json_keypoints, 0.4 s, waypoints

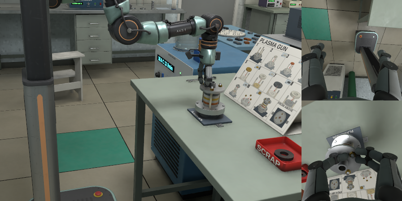R 486 -277 120, 1 0 -100, 28 96 0, 14, tips 0 -16 129, 12 15 130, -12 15 130. L 275 291 225, 0 0 -100, 0 -100 0, 126, tips 0 75 145, 12 -74 147, -12 -74 147. Base. Camera -148 -1393 554, 32 87 -37, 94 -33 4
{"right": {"points": [485.4, -277.3, 240.1, 481.4, -293.7, 120.1, 490.7, -261.2, 120.1], "thumb": [0.0, -16.1, 129.0], "index": [11.5, 14.9, 130.0], "middle": [-11.5, 14.6, 129.9]}, "left": {"points": [275.8, 291.2, 344.9, 275.3, 217.9, 225.0, 275.5, 364.0, 224.7], "thumb": [0.0, 75.1, 145.5], "index": [11.5, -74.1, 146.5], "middle": [-11.5, -74.1, 146.5]}, "base": [0.0, 0.0, 0.000]}

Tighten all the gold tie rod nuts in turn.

{"right": {"points": [485.1, -277.5, 237.7, 481.8, -289.6, 117.7, 488.7, -265.6, 117.7], "thumb": [0.0, -11.1, 129.9], "index": [11.5, 10.9, 131.0], "middle": [-11.5, 10.6, 130.9]}, "left": {"points": [276.4, 291.1, 344.7, 275.7, 217.7, 224.8, 275.9, 363.8, 224.5]}, "base": [0.1, -0.1, -0.001]}
